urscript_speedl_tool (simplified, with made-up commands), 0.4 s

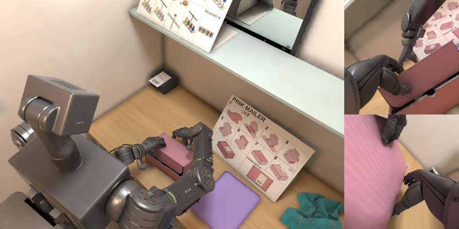R 41 1139 773, -4 100 4, -75 -5 66, 76, tips 12 -6 105, 18 83 105, 4 84 106, -10 84 102, -23 83 89. L -53 1078 693, 43 87 23, -56 46 -69, 40, tips 13 -13 105, 18 -65 105, 3 -66 105, -10 -65 102, -23 -67 92. Base. Camera 2052, 0 77 64, 100 0 0

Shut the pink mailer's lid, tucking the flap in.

right: speedl(in_tool([0.000, 0.000, 0.000, 0.00, 0.00, 0.00]), a=5)
right: rq_move(18)
right: set_thumb([0.000, 0.000, 0.000])
right: set_index([0.000, 0.000, 0.000])
right: set_middle([0.000, 0.000, 0.000])
right: set_ring([0.000, 0.000, 0.000])
right: set_little([0.000, 0.000, 0.000])
left: speedl(in_tool([-0.003, 0.041, 0.020, 0.39, 0.00, 0.06]), a=5)
left: rq_move(178)
left: set_thumb([0.000, 0.000, 0.000])
left: set_index([0.000, 0.000, 0.000])
left: set_middle([-0.001, 0.003, 0.001])
left: set_ring([-0.003, 0.003, 0.002])
left: set_little([0.000, 0.000, 0.000])
set_base([0.000, 0.000, 0.000])
